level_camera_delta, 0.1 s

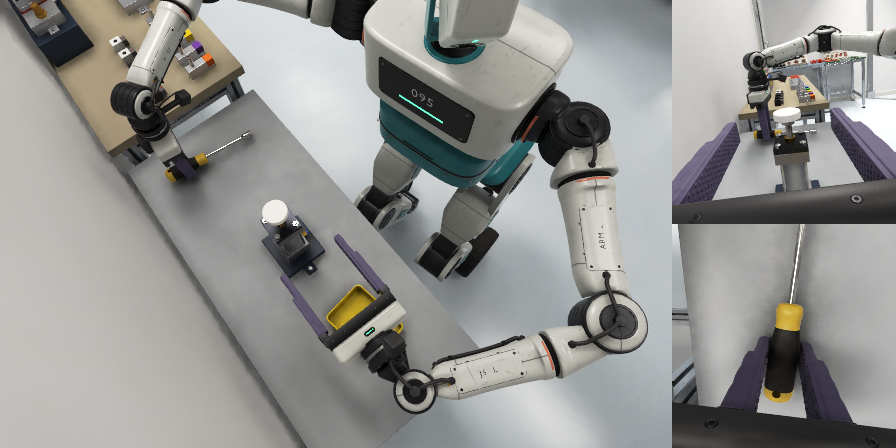R -445 935 538, 0 100 1, 51 0 -86, 33. L -103 737 228, -60 0 80, 80 -1 60, 101. Base. Camera 961, -8 92 37, 100 9 0

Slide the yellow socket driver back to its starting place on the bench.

R498510501499503500521 L500500500
